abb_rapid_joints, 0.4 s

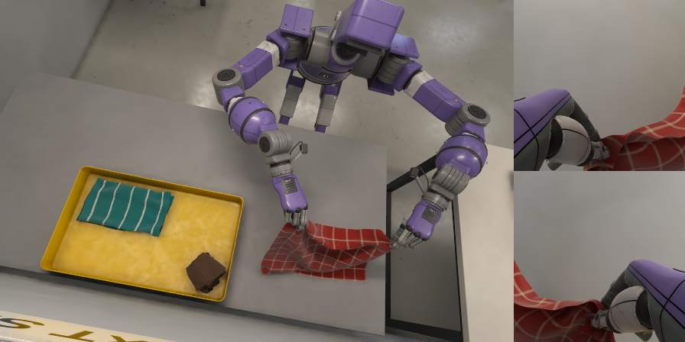R joints 128 35 -70 80 64 -43 23, 737 -77 1086, 51 27 -82, 73 38 57, 0, tips 16 54 122, 16 68 125, 6 46 64, -10 43 56. L joints 141 50 -91 80 86 -32 12, 730 199 1086, 52 -23 -82, -75 34 -57, 0, tips 17 -51 123, 15 -63 124, 7 -45 63, -10 -43 56. Torso joints 291. Base. Camera 939 -240 1882, -38 4 -93, -20 97 12
T_ROB_R: MoveAbsJ [127.8,35.1,-69.9,79.9,64.4,-43.3,23.4], vmax, fine, tool0;
T_ROB_R: g_MoveTo 0.0;
T_ROB_R: Set_thumb [16.2,54.4,122.3];
T_ROB_R: Set_index [15.8,68.4,124.9];
T_ROB_R: Set_middle [6.2,46.1,64.1];
T_ROB_R: Set_ring [-10.0,42.7,55.6];
T_ROB_L: MoveAbsJ [141.2,50.2,-91.1,80.4,86.4,-32.0,12.2], vmax, fine, tool0;
T_ROB_L: g_MoveTo 0.0;
T_ROB_L: Set_thumb [17.2,-50.8,123.3];
T_ROB_L: Set_index [15.4,-62.7,123.9];
T_ROB_L: Set_middle [6.6,-45.1,63.0];
T_ROB_L: Set_ring [-10.1,-42.7,55.9];
Set_torso [290.5];
Set_base [0.0,0.0,0.0];

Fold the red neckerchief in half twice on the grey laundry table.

T_ROB_R: MoveAbsJ [125.2,44.7,-72.5,96.7,73.5,-49.4,20.6], vmax, fine, tool0;
T_ROB_R: Set_thumb [18.0,71.8,113.8];
T_ROB_R: Set_index [18.6,46.9,117.8];
T_ROB_R: Set_middle [6.4,45.4,63.5];
T_ROB_R: Set_ring [-9.9,42.6,55.9];
T_ROB_L: MoveAbsJ [140.2,60.2,-92.6,96.4,93.3,-39.5,6.2], vmax, fine, tool0;
T_ROB_L: g_MoveTo 0.5;
T_ROB_L: Set_thumb [17.5,-70.6,113.2];
T_ROB_L: Set_index [18.5,-43.7,116.9];
T_ROB_L: Set_middle [6.6,-45.0,62.7];
T_ROB_L: Set_ring [-10.0,-42.8,55.8];
Set_base [0.0,-0.2,0.0];
